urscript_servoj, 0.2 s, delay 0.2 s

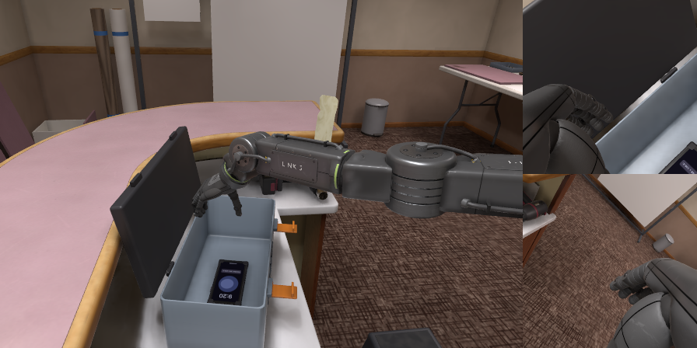R joints 140 11 -113 103 99 -67 88, 472 43 478, 0 0 -100, 100 0 0, 81, tips 13 -10 103, 18 89 104, 3 90 105, -11 90 102, -24 88 86. L joints 72 72 -75 28 84 -49 29, 457 780 252, 17 -13 -98, -39 -92 6, 70, tips 12 2 104, 18 -80 106, 3 -81 105, -10 -81 102, -23 -82 89. Torso joints 771. Camera -258 793 703, 88 -13 -45, -13 -99 3
servoj([2.4440, 0.1897, -1.9762, 1.7959, 1.7220, -1.1739, 1.5296]) # right
rq_move(0) # right
set_thumb([0.013, -0.010, 0.103]) # right
set_index([0.018, 0.089, 0.104]) # right
set_middle([0.003, 0.090, 0.105]) # right
set_ring([-0.011, 0.090, 0.102]) # right
set_little([-0.024, 0.088, 0.086]) # right
servoj([1.2551, 1.2521, -1.3009, 0.4901, 1.4690, -0.8543, 0.5058]) # left
rq_move(34) # left
set_thumb([0.012, 0.002, 0.104]) # left
set_index([0.018, -0.080, 0.106]) # left
set_middle([0.003, -0.081, 0.105]) # left
set_ring([-0.010, -0.081, 0.102]) # left
set_little([-0.023, -0.082, 0.089]) # left
set_torso([0.771])

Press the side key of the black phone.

servoj([2.4415, 0.1888, -1.9807, 1.7997, 1.7173, -1.1687, 1.5347]) # right
servoj([1.2496, 1.2484, -1.3034, 0.4848, 1.4759, -0.8485, 0.5031]) # left
rq_move(33) # left
set_index([0.018, -0.081, 0.105]) # left
set_torso([0.763])
